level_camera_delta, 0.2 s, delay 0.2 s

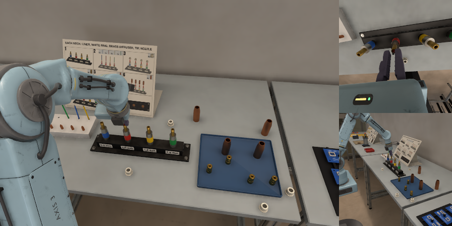R -170 573 545, 2 96 27, 100 1 -8, 11. Base. Camera 717, -2 70 71, 100 3 0

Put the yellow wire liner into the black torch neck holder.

R501492501500500500507 B500500500
